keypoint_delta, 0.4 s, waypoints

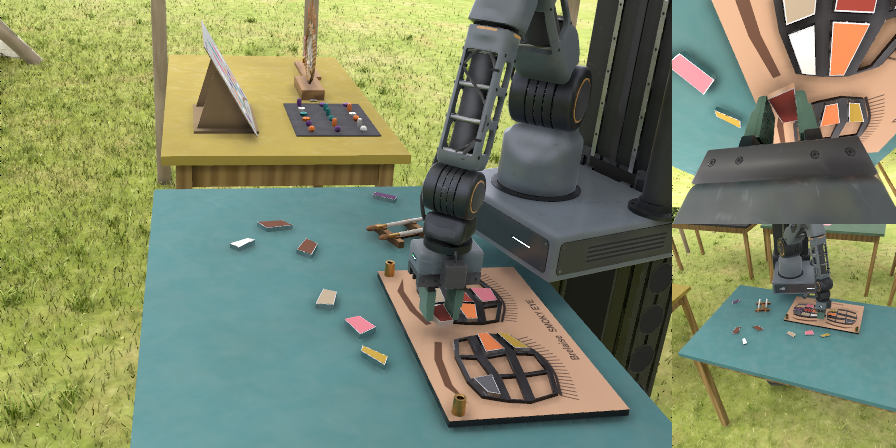R 186 586 1053, -1 100 0, 98 1 20, 29. Base. Camera 1441, 2 40 92, 100 -5 0

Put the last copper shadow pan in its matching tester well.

R569504426530500508474500492 B500500500
